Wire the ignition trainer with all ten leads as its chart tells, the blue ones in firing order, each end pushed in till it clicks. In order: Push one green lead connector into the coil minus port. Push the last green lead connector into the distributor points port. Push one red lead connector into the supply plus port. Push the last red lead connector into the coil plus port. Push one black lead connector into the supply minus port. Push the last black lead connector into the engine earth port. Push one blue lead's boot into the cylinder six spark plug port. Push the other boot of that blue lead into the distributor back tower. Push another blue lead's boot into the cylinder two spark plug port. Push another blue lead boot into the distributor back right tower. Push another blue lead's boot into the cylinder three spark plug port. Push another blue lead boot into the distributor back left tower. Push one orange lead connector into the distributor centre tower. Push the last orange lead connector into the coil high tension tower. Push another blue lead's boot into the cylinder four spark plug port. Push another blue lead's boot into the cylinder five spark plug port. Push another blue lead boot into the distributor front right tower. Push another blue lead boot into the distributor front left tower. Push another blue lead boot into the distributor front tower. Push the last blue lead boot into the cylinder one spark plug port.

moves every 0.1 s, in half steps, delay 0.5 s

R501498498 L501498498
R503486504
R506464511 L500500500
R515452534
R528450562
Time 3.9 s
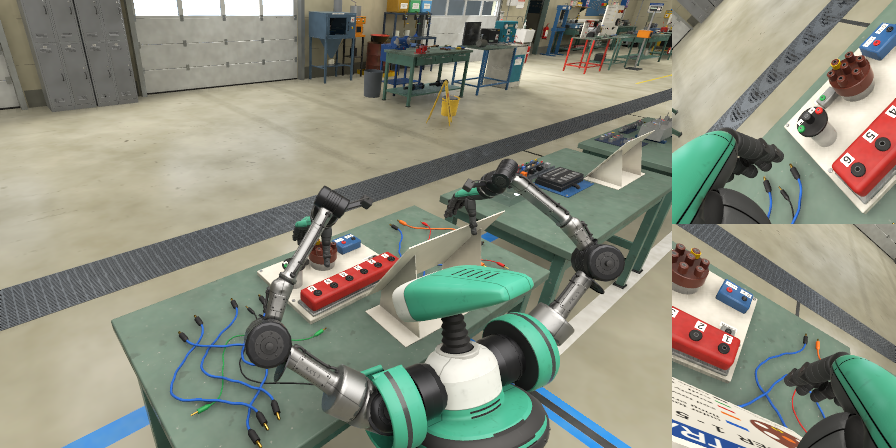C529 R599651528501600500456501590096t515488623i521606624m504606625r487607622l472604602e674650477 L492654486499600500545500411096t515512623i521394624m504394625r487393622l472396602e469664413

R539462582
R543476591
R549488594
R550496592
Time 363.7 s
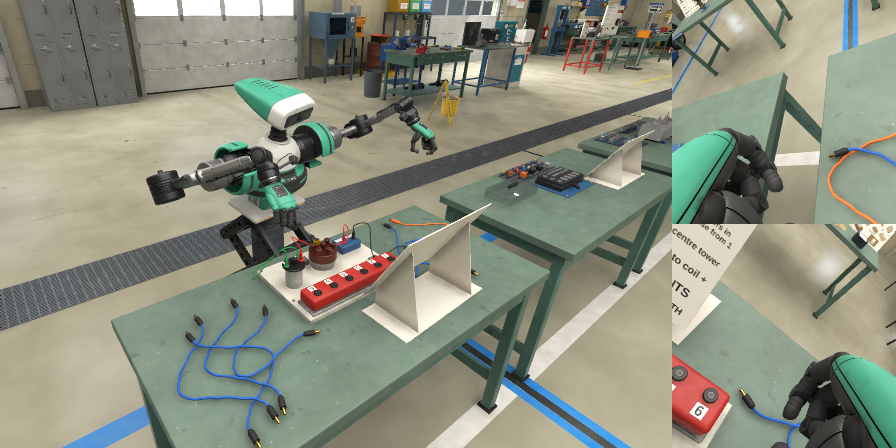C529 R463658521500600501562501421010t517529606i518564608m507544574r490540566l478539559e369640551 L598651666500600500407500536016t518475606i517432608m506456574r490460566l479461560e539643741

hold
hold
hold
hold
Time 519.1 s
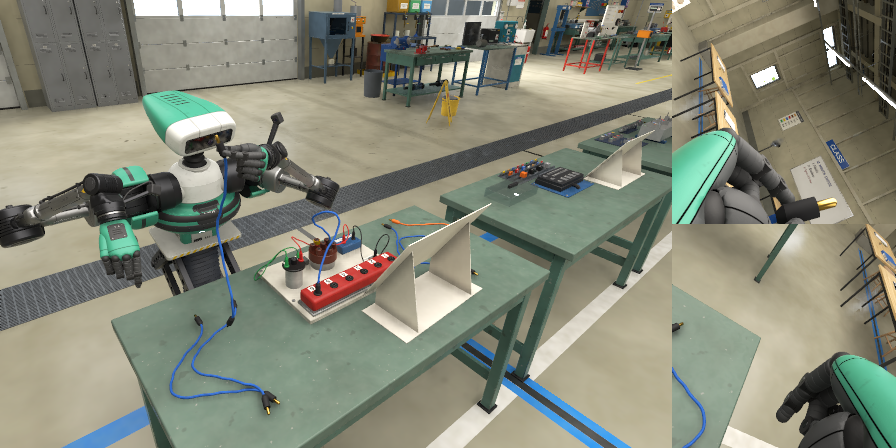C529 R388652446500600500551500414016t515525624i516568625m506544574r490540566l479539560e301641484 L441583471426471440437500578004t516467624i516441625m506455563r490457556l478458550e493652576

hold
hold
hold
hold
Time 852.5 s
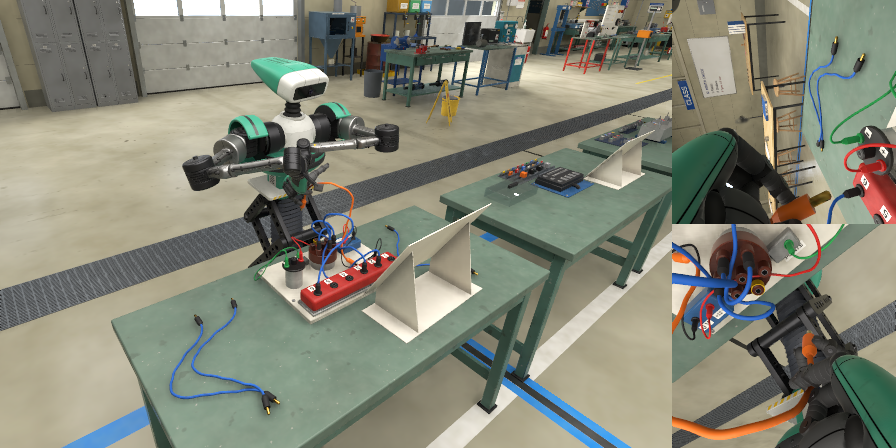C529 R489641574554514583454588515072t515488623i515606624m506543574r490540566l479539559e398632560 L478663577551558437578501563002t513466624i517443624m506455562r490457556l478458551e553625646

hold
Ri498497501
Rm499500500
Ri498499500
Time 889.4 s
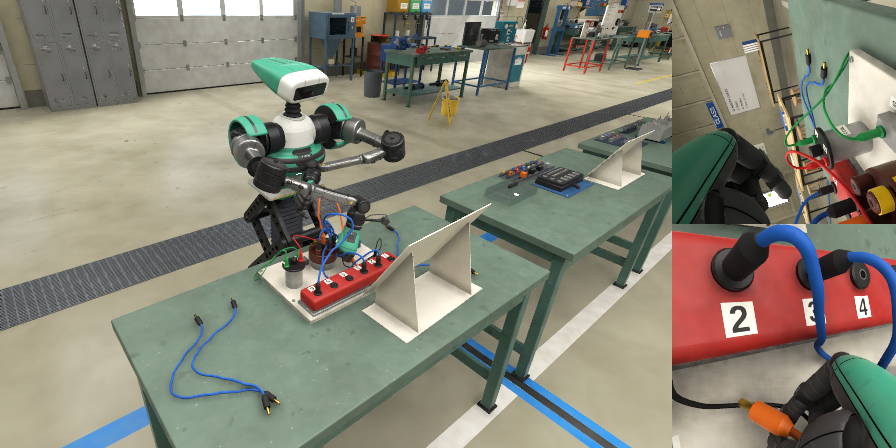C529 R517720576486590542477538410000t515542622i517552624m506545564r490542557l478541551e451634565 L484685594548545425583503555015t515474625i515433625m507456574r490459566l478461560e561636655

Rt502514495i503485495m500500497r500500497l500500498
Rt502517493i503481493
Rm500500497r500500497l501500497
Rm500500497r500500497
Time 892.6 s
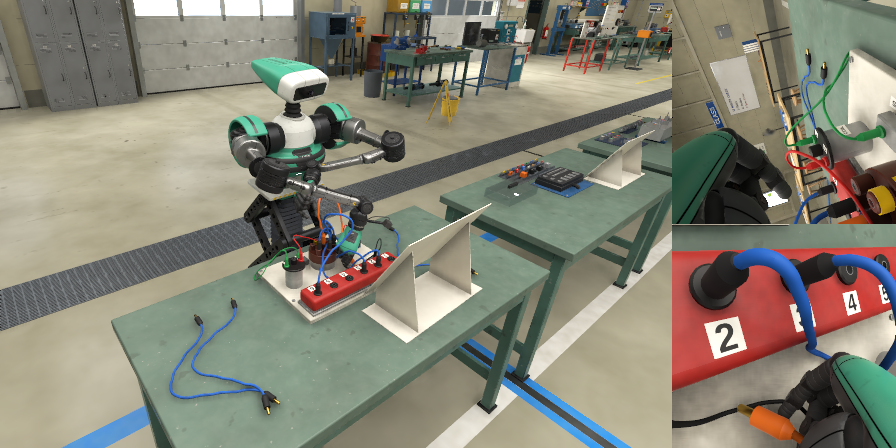C529 R519719575490589543462537415021t515522624i515571625m506543574r490540566l479539560e454635567 L484685594548545425583503555015t515474625i515433625m507456574r490459566l478461560e561636655

R504498497499516502500
hold
hold
hold
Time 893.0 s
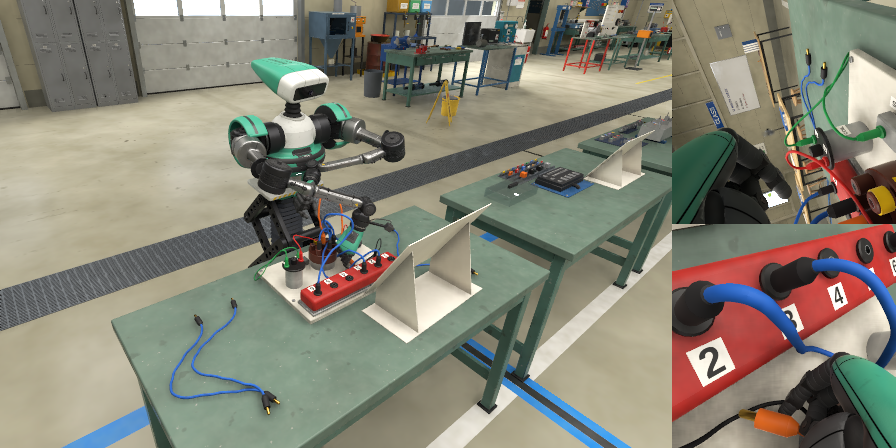C529 R519718574495589545448536423021t515522624i515572625m506543574r490540566l478539560e455636568 L484684594548545425583503555015t515474625i515433625m507456574r490459566l478461560e561636655

Rm500501500r501500500
R497498496499496497500
R494498495499492493500
R493498492501488489500
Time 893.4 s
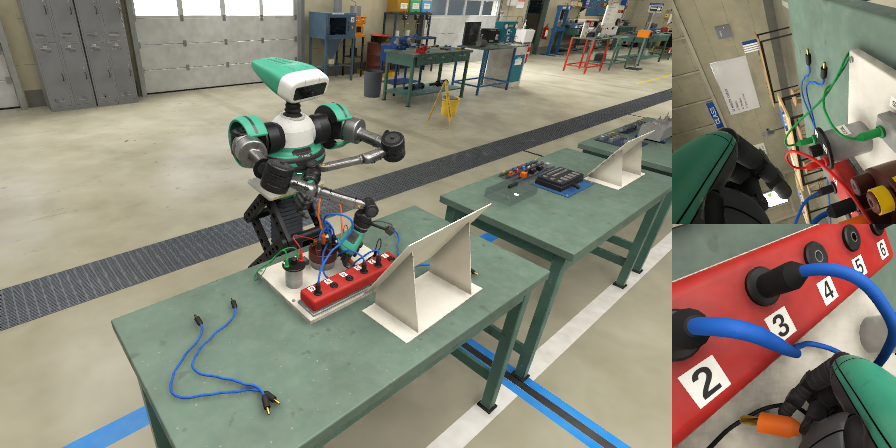C529 R520718574497589545440535428021t515522624i515572625m506543574r490540566l478539560e456636569 L484685594548545425583503555015t515474625i515433625m507456574r490459566l478461560e561636655

R492498494501488489500i500499500
R495498496499492493500
R498500499m499500500r499500501
hold
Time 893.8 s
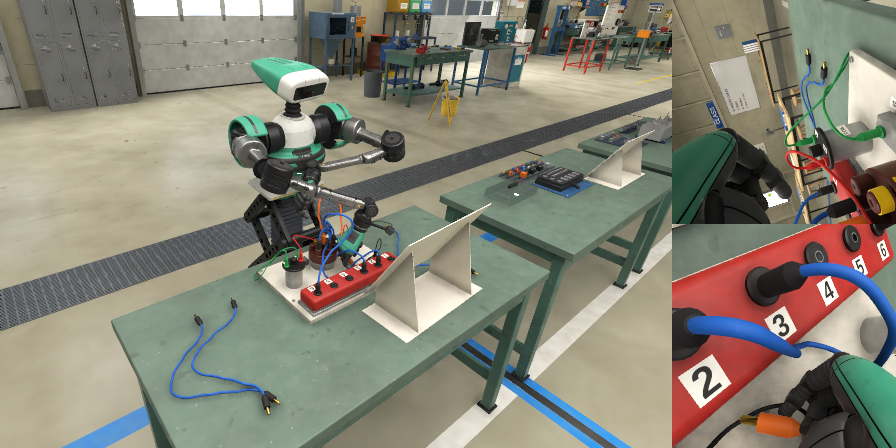C529 R520718573498590544442535426021t515522624i515572625m506544574r491540566l479539560e455636568 L484685594548545425583503555015t515474625i515433625m507456574r490459566l478461560e561636655

hold
R498502499501504498500m500499501
R496502498501506498500t500502500i500498500m500499500
Rt500505500i500496500
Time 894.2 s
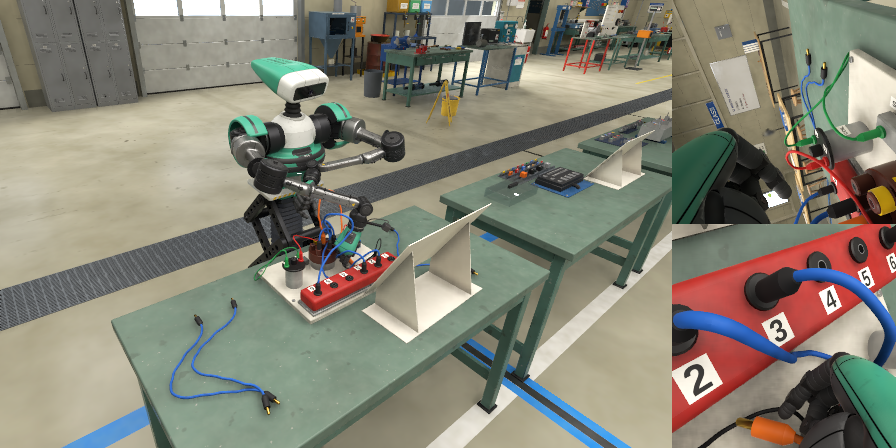C529 R519718572500590544450538422021t515522624i515571625m506544574r491540566l479539560e451635566 L484684594548545425583503555015t515474625i515433625m507456574r490459566l478461560e561636655

hold
R499500502t500504500i500496500
Rt500504500i500496500
Ri500496500
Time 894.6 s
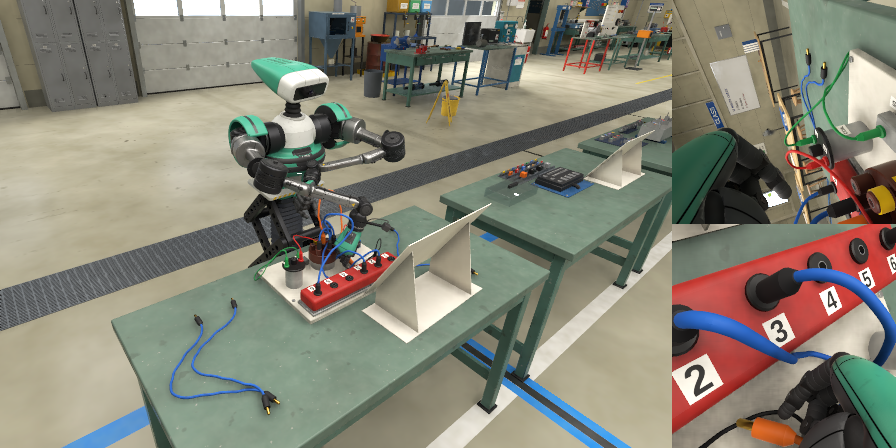C529 R519718572501590544449538423020t515522624i515571625m506543575r490540567l479539560e451635565 L484684594548545425583503555015t515474625i515433625m507456574r490459566l478461560e561636655

Rt500504500i500496500
Rt500504500i500496500
Ri500496500
Rt500504500i500495500
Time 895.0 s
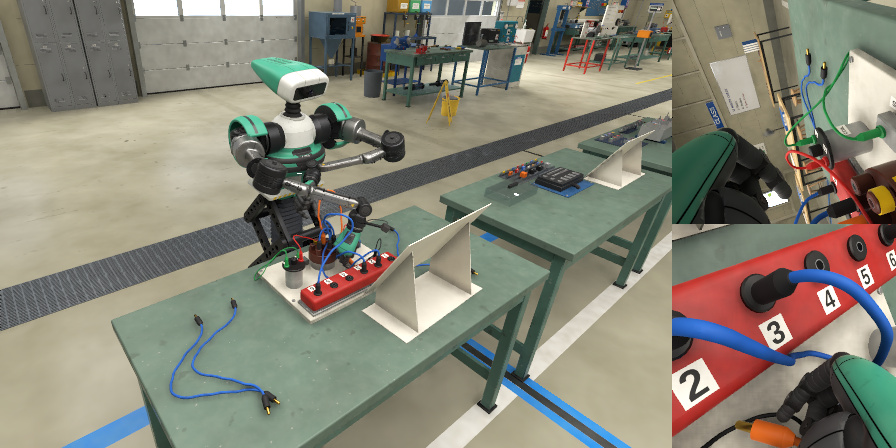C529 R519718572501590544448538424013t515527624i515567625m506543574r490540567l479539560e451635565 L484684594548545425583503555015t515474625i515433625m507456574r490459566l478461560e561636655

Rt499504500i500495500
Rt500501500i500498500r500500499
Rt500508498i501492498m501501499r500500498l500500499
Rt501514496i502486495m501500497r500500497l501500497
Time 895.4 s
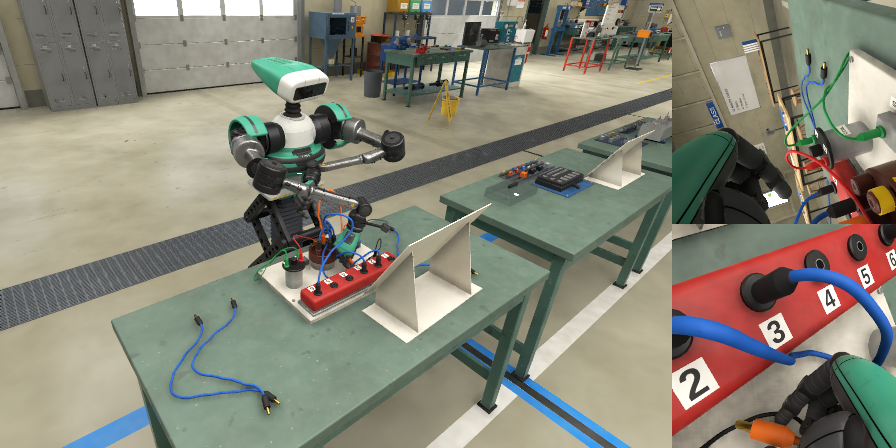C529 R519718572501590544448538424006t515532624i516563625m506543574r490540567l479539560e451635565 L484685594548545425583503555015t515474625i515433625m507456574r490459566l478461560e561636655

Rt502517495i503483494r500500497
Rm500500497r500500497l501501497
Rm500500497r500500497l501501497
Rm500500497r500500497
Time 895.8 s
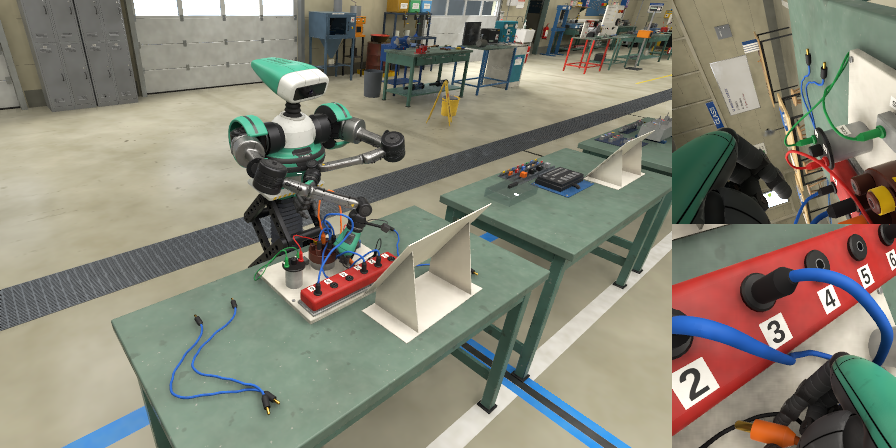C529 R519718572501590544448538424004t515533625i516560626m506543574r490540566l479539560e451635565 L484684594548545425583503555015t515474625i515433625m507456574r490459566l478461560e561636655

Rm500500497r500500497l500500498
R500498500
R499488497499500497500m500500497r500501497l500500498
R499476493498500495500
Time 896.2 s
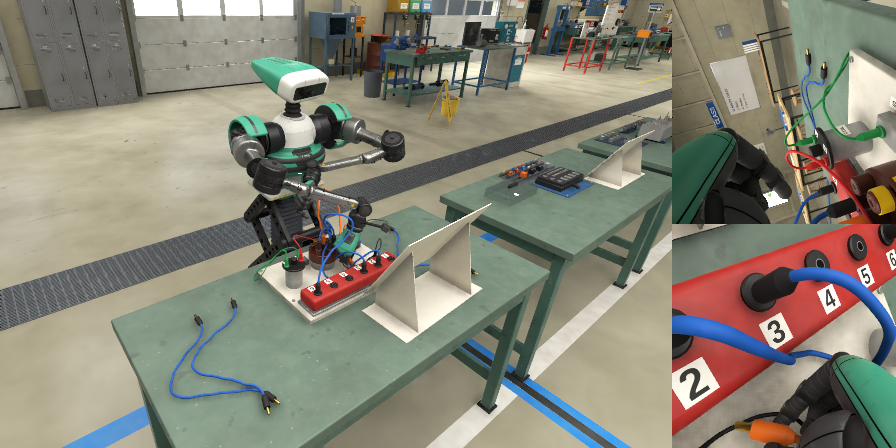C529 R519718572501590544448538424001t515534625i516558625m507543571r490540563l479540556e451635565 L484685594548545425583503555015t515474625i515433625m507456574r490459566l478461560e561636655

R497474492498498495500m500500497r500501498l500501498
R497478492497498496500
R499486497
Rm500501498r500501499l500501499
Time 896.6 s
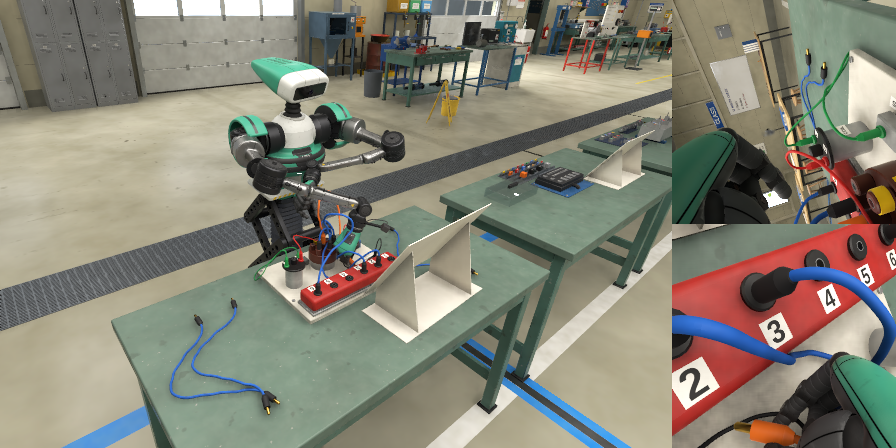C529 R519718572501590544448539424002t515534625i516558625m507544567r490540559l479540554e450635565 L484685594548545425583503555015t515474625i515433625m507456574r490459566l478461560e561636655

hold
hold
R498498499r499501499
R499494497
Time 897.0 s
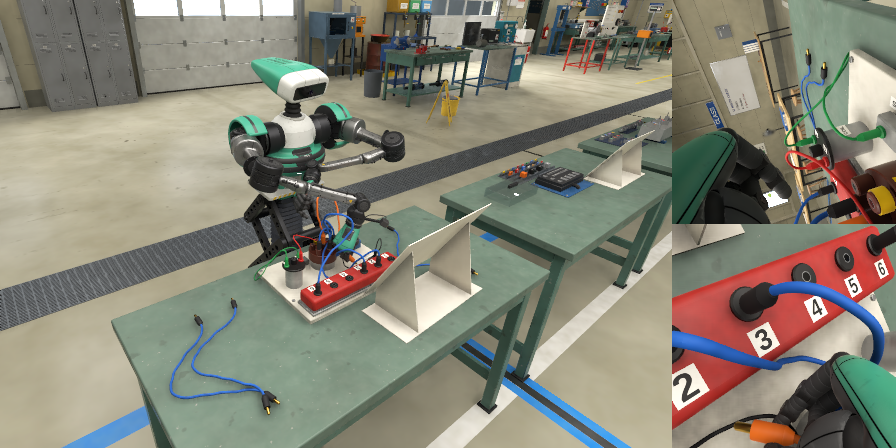C529 R518713570504590543450539422002t515534625i516558625m507544564r490541557l478541552e448633564 L484684594548545425583503555015t515474625i515433625m507456574r490459566l478461560e561636655

R499492497
R499490497499500497500
R499488497e495486497
R499486497499498497500
R498488499
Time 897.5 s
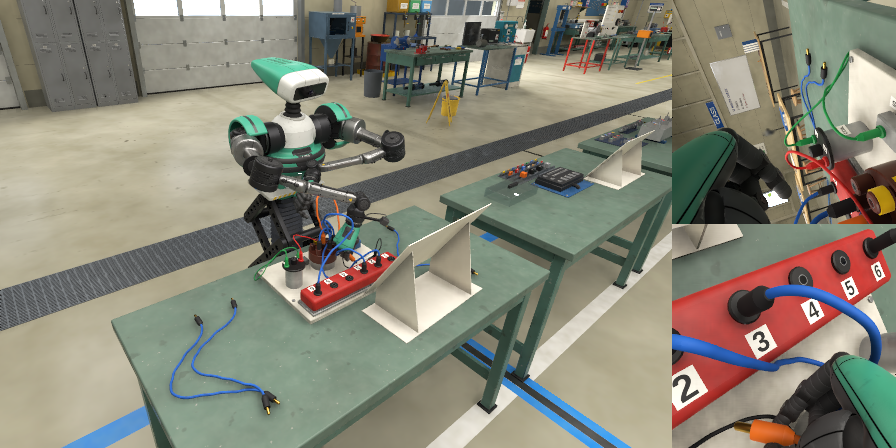C529 R518713570504590543450539422002t515534625i516558625m507545563r490542556l478542551e448632564 L484685594548545425583503555015t515474625i515433625m507456574r490459566l478461560e561636655

R497488496498500499500
R497488496498500499500
R497488496499498497500
R499488497499498497500
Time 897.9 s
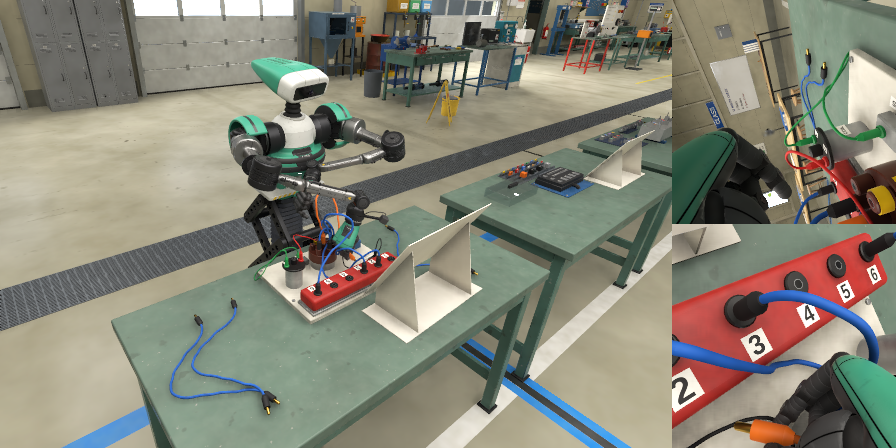C529 R518711569505591542451539422002t515534625i516558625m507545563r489542556l478542551e447630563 L484685594548545425583503555015t515474625i515433625m507456574r490459566l478461560e561636655

R499488497
R498488499498500499500
R498488499499500497500
R499486497499500497500
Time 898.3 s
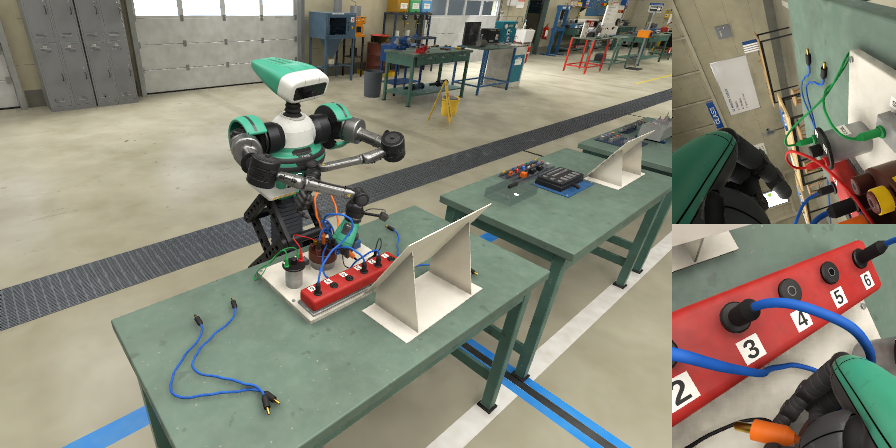C529 R518708569505591541452539421002t515534625i516558625m507545563r489542556l478542551e446629563 L484684594548545425583503555015t515474625i515433625m507456574r490459566l478461560e561636655

R498486495499498497500
R497488496
R499490497498500499500
R499488497498500499500
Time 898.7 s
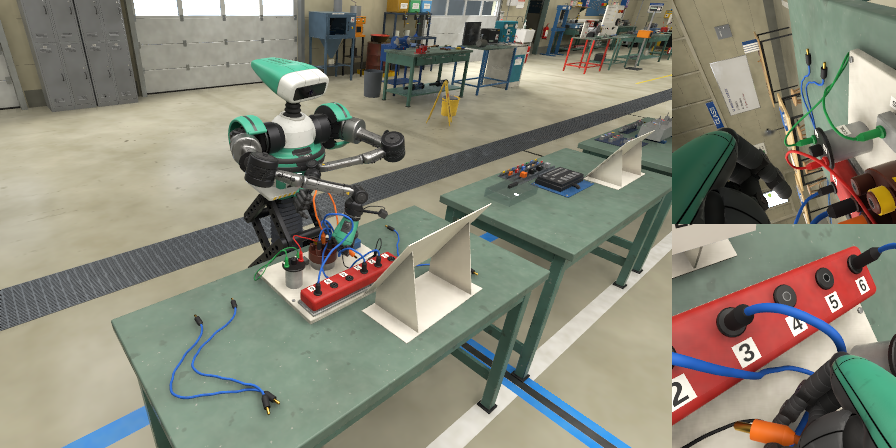C529 R518706568506591540453538420002t515534625i516558625m507545563r489542556l478542551e444628562 L484684594548545425583503555015t515474625i515433625m507456574r490459566l478461560e561636655

R499488497499498497500
R499488497
R496488498498500499500
R496488498498500499500
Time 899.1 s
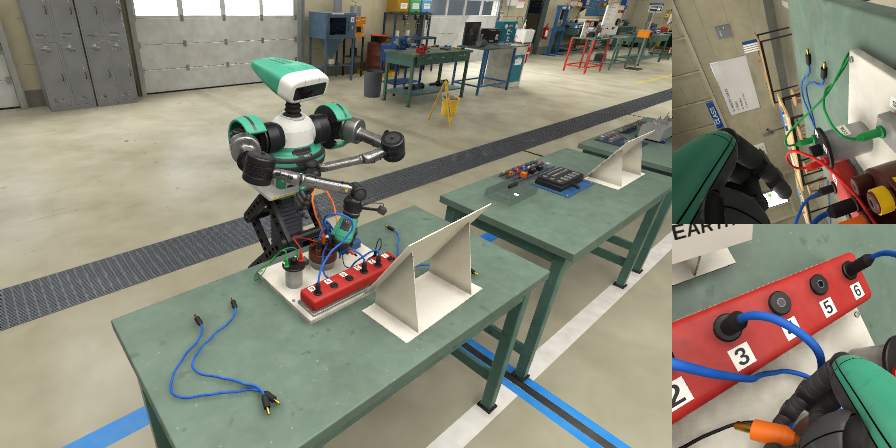C529 R517704567507591540455539420002t515534625i516558625m507545563r489542556l478542551e443627562 L484684594548545425583503555015t515474625i515433625m507456574r490459566l478461560e561636655

R497488496
R499488497499500497500
R498488499
R496488498
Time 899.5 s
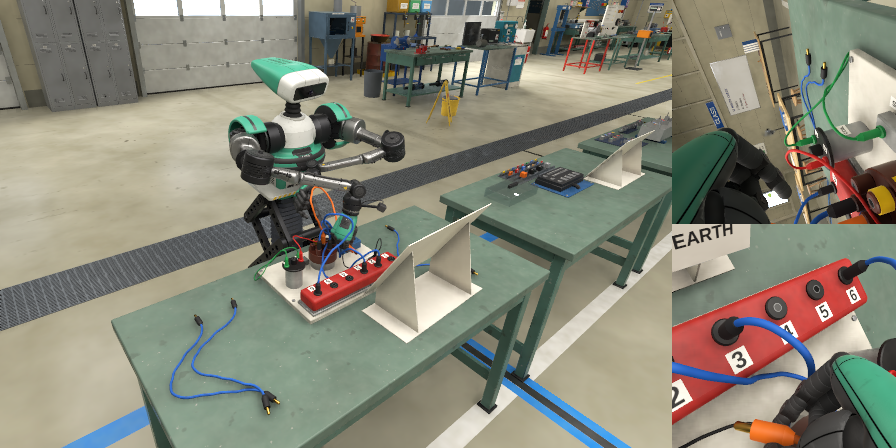C529 R517701567508592539456539419002t515534625i516558625m507545563r489542556l478542551e442626561 L484684594548545425583503555015t515474625i515433625m507456574r490459566l478461560e561636655

R496488498498500499500
R499488497
R499488497499498497500
R497488496
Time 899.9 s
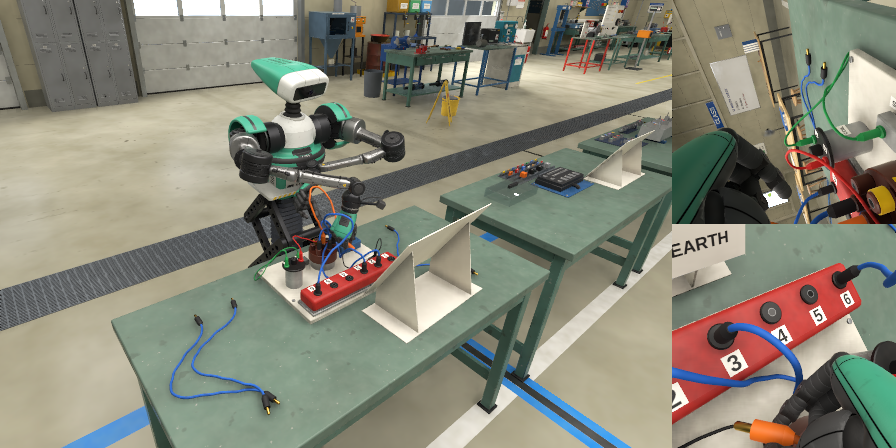C529 R517699566510592538456538419002t515534625i516558625m507545563r489542556l478542551e440625561 L484685594548545425583503555015t515474625i515433625m507456574r490459566l478461560e561636655

R496488498499500497500
R496488498
R498488499498500499500
R498488499
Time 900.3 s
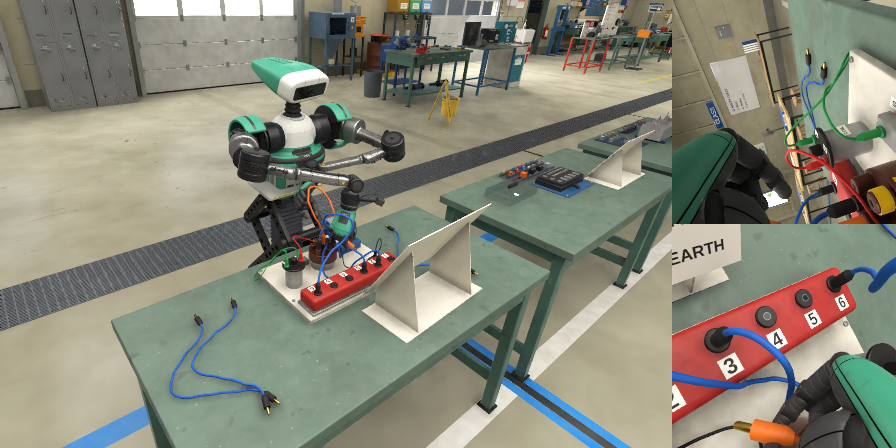C529 R516696565510592537456538418002t515534625i516558625m507545563r489542556l478542551e439623561 L484684594548545425583503555015t515474625i515433625m507456574r490459566l478461560e561636655

R499488497499500497500
R497488496e494490499
R497488496e496488500
R496488498498500499500
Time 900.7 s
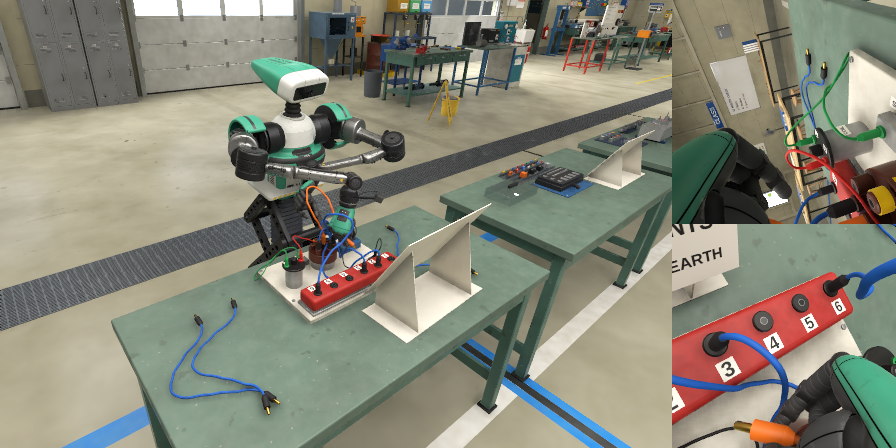C529 R516694565512592537457538418002t515534625i516558625m507545563r489542556l478542551e438622560 L484684594548545425583503555015t515474625i515433625m507456574r490459566l478461560e561636655

R496488498
R496490498499500497500
R498488499
R497488496
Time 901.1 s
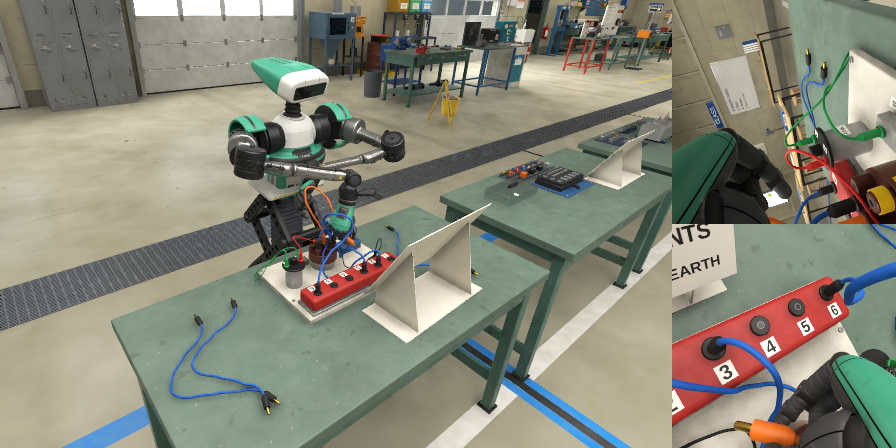C529 R516691564513592536458538418002t515534625i516558625m507545563r489542556l478542551e436621560 L484685594548545425583503555015t515474625i515433625m507456574r490459566l478461560e561637655

R497488496500502500500
R498492499
hold
R500498500
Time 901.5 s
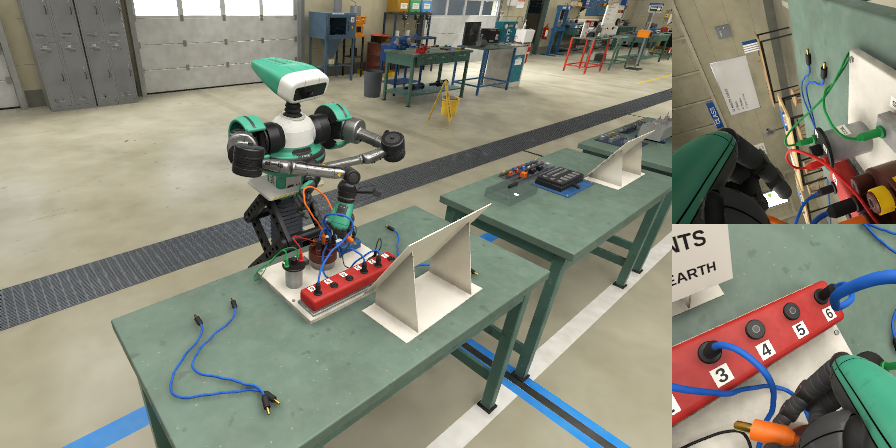C529 R515689564514593535458538417002t515534625i516558625m507545563r489542556l478542551e435620560 L484684594548545425583503555015t515474625i515433625m507456574r490459566l478461560e561636655

hold
hold
R494480495499504497500
R485448489497508492500
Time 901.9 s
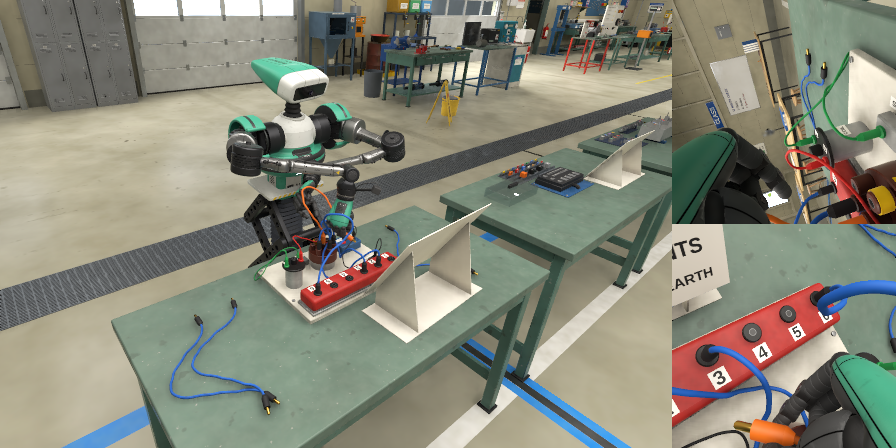C529 R515687563515593535458538418002t515534625i516558625m507545563r489542556l478542551e434619560 L484684594548545425583503555015t515474625i515433625m507456574r490459566l478461560e561636655

R476422484499514488500
R469410481504520486500e447470499
R464408478509526486500e445474500
R461412479515532487500e444478502
R462428482520536490500
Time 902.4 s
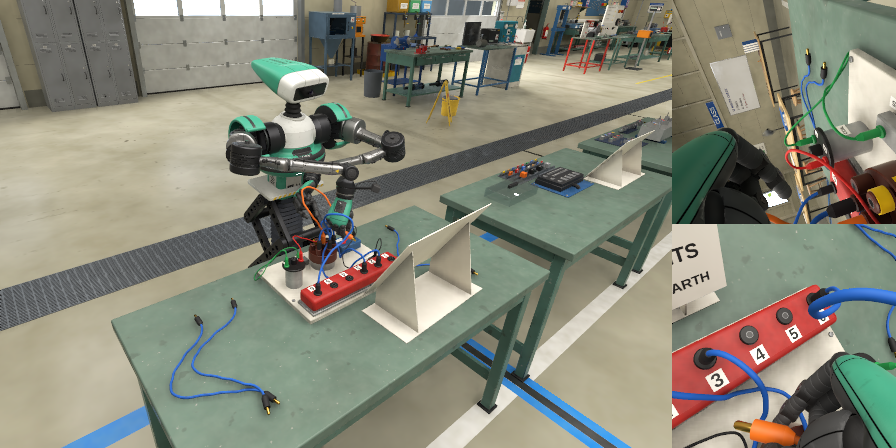C529 R514682562518592534456538419002t515534625i516558625m507545563r489542556l478542551e431617560 L484685594548545425583503555015t515474625i515433625m507456574r490459566l478461560e561636655

R462438482524540491500
R462460482529540496500
R466472484531540499500
R467484486531540504500
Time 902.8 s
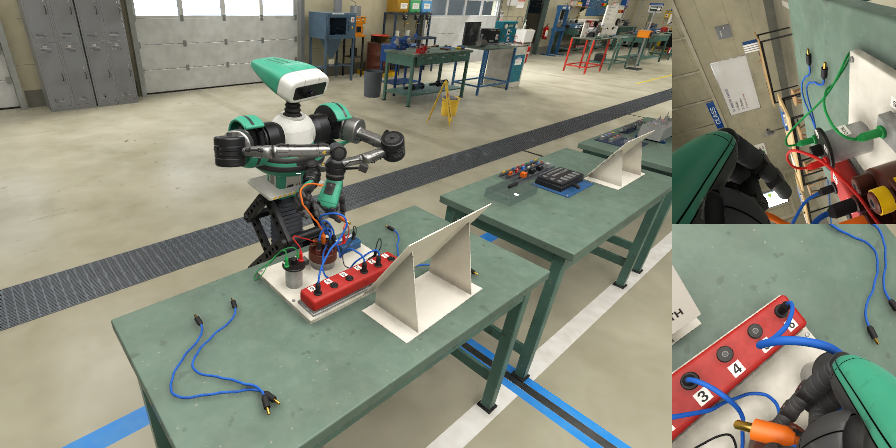C529 R507663558534588534446547430002t515534625i516558625m507545563r489542556l478542551e419612560 L484685594548545425583503555015t515474625i515433625m507456574r490459566l478461560e561636655

R468494487532538506500
R468504487535536510500
R470512488535536510500
R470516488534536512500
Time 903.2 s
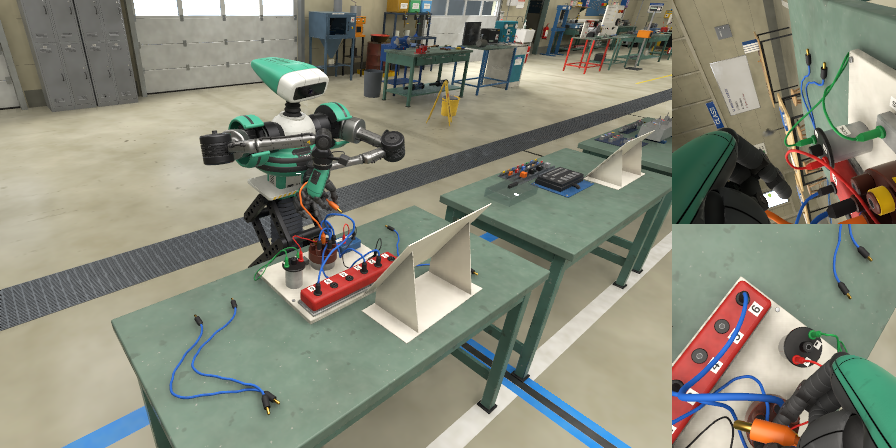C529 R499653554548579538432561460002t515534625i516558625m507545563r489542556l478542551e411612560 L484685594548545425583503555015t515474625i515433625m507456574r490459566l478461560e561636655

R469522490535536514500
R469524490535534514500
R468528489535534514500
R465530490536534513500e479514501
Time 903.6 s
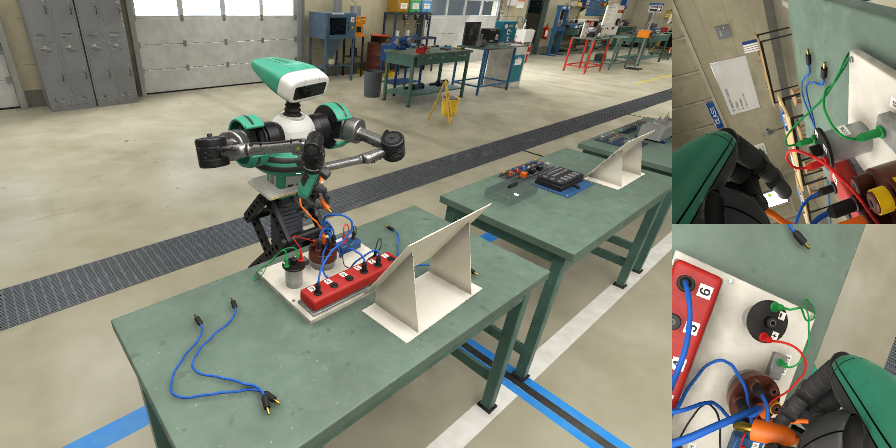C529 R493653552555572542422562496002t514534625i516558625m507545563r489542556l478542551e408615560 L484684594548545425583503555015t515474625i515433625m507456574r490459566l478461560e561636655

R463532489536532513500e482518500
R464534487535532514500
R464542487535532514500
R465550490534530516500e491504500
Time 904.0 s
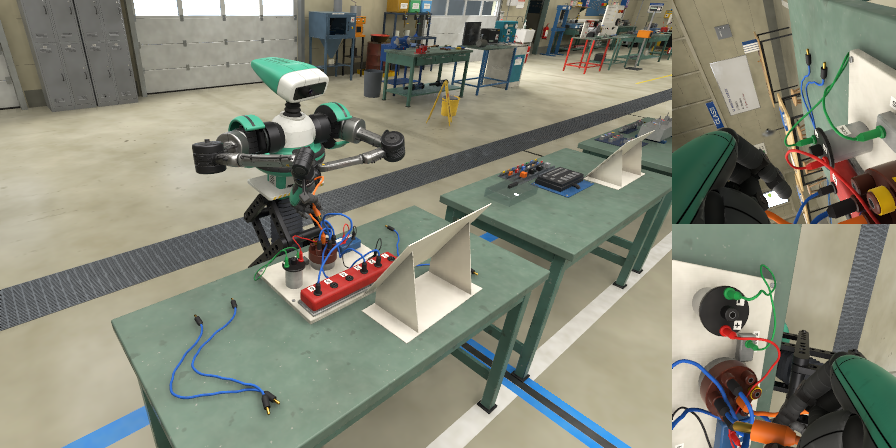C529 R486658550559567545420550532002t514534625i516558625m507545563r489542556l478542551e405620559 L484684594548545425583503555015t515474625i515433625m507456574r490459566l478461560e561636655

R467560491534528521500e502490501
R474562490526524521500e512494497
R481566493515514520500e518508495
R488558497508506517500e520514494
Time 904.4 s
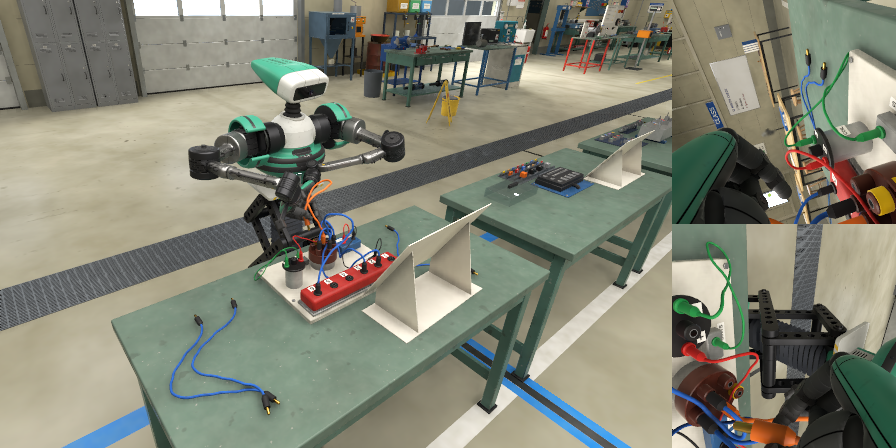C529 R479666547564561546427529562002t514534625i516558625m507545563r489542556l478542551e401624560 L484684594548545425583503555015t515474625i515433625m507456574r490459566l478461560e561636655

R496544498505502513500
R500524500
R499510502
hold
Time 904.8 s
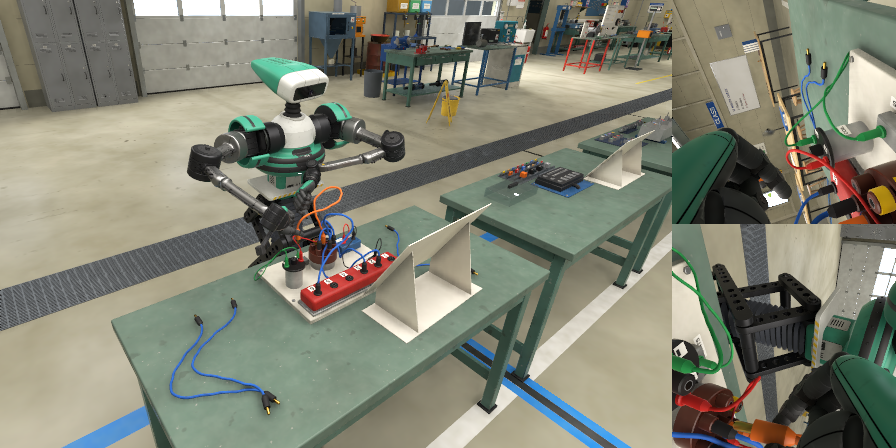C529 R473679545563562547436506577002t514534625i516558625m507545563r489542556l478542551e403624559 L484685594548545425583502555015t515474625i515433625m507456574r490459566l478461560e561637655

Rt503517495r500501500
hold
hold
hold
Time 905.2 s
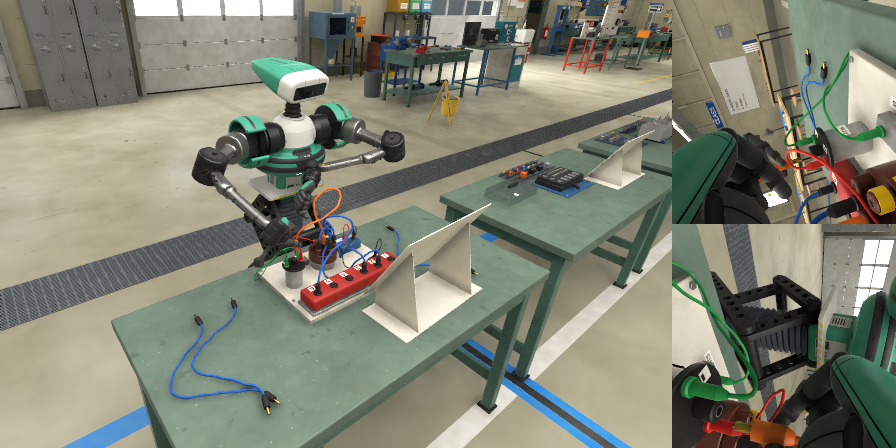C529 R472686545560564548437500578002t514534625i516558625m507545563r489542556l478542551e405626559 L484684594548545425583503555015t515474625i515433625m507456574r490459566l478461560e561637655

hold
hold
hold
hold
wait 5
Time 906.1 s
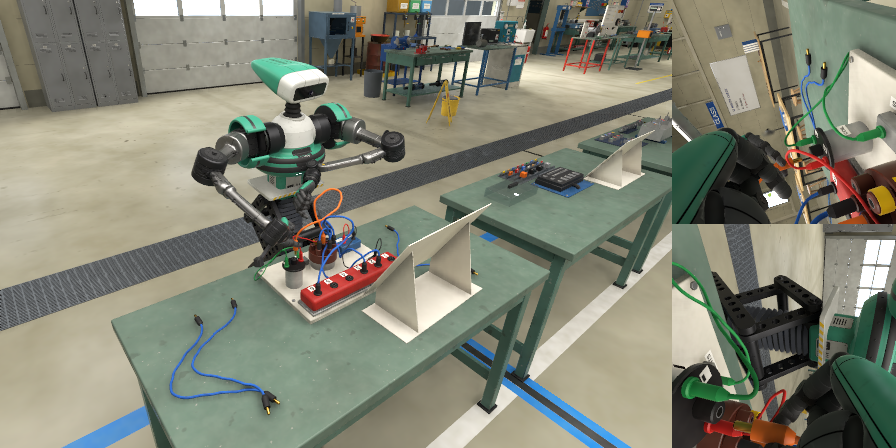C529 R472686545560564548437500578002t514535625i516558625m507545563r490543556l478542551e405626559 L484684594548545425583503555015t515474625i515433625m507456574r490459566l478461560e561637655

R499502502
R497504501501500503500
R495508502
R496508503502500501500t504516494
R496508503
R496508503502500501500
R496508503
R499508502
R500508500
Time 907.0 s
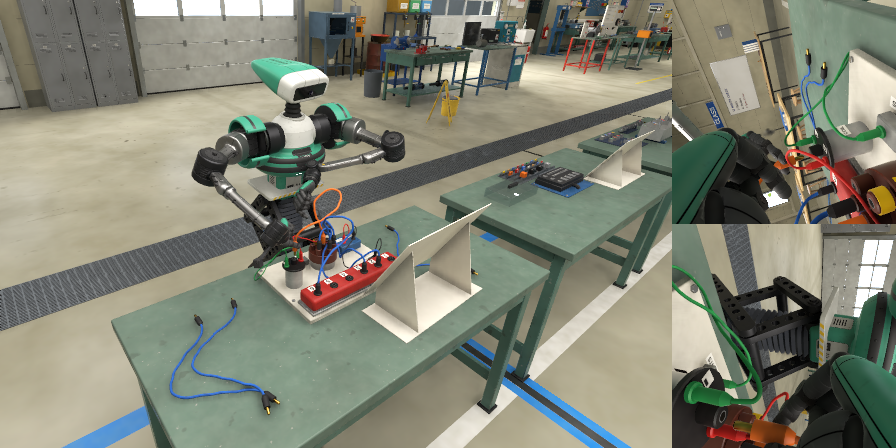C529 R471687546559565549437499578002t515535625i516558625m507545563r490543556l478542551e405627558 L484685594548545425583503555015t515474625i515433625m507456574r490459566l478461560e561637655

R500508500
R500508500
R500506500
R500504500
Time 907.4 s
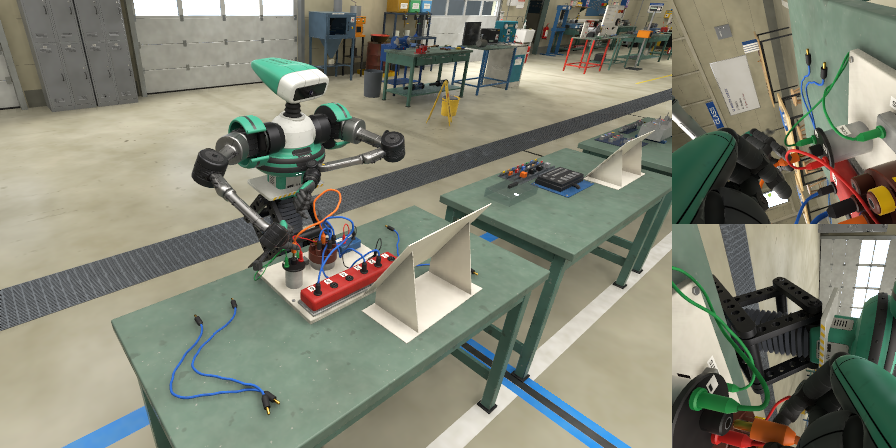C529 R471689546559564549437498578002t515535624i516558625m507545563r490543556l478542551e406627558 L484684594548545425583503555015t515474625i515433625m507456574r490459566l478461560e561637655

R499502497
R499502497
R499502497
R500502496
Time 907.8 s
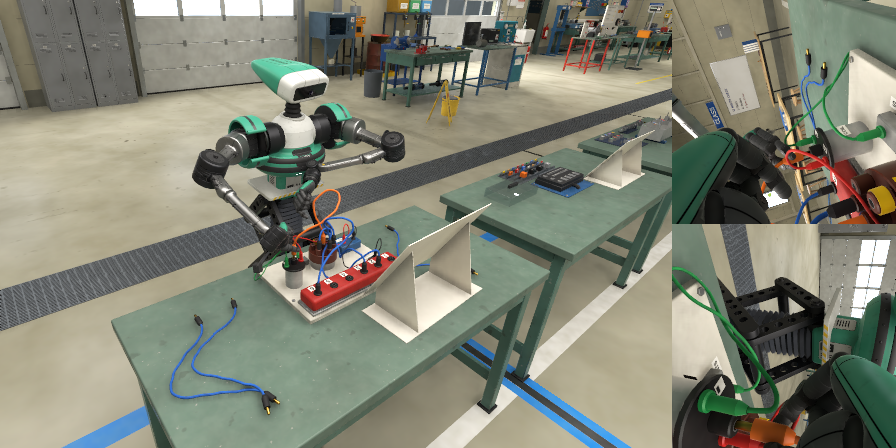C529 R471691546559564549437498578002t515535624i516558625m507545563r490543556l478542551e406628558 L484685594548545425583503555015t515474625i515433625m507456574r490459566l478461560e561637655

R499504497
R498506499
R498508499
R499510497
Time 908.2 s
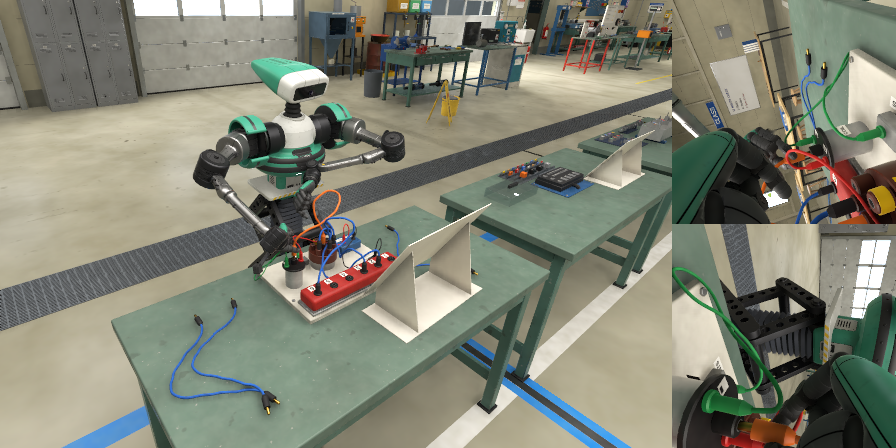C529 R471691546559564549437498578002t515535624i516558625m507545563r490543556l478542551e407628558 L484684594548545425583503555015t515474625i515433625m507456574r490459566l478461560e561637655

R501510498
R500508500
R500504500
hold
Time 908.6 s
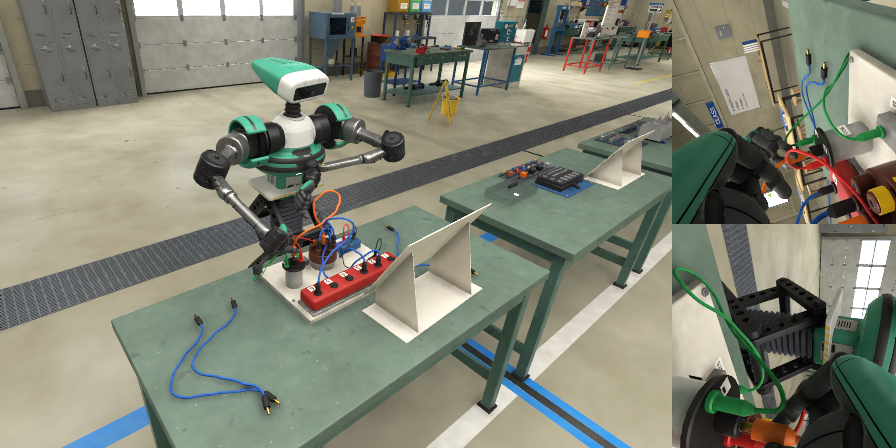C529 R470692545559564549437498578002t514535624i516558625m507545563r490543556l478542551e407629558 L484684594548545425583503555015t515474625i515433625m507456574r490459566l478461560e561637655

hold
Rt505525490i504476489m500500501r500500501l501500501
Rt506536482i507466481
R500504500500498500500i507465480
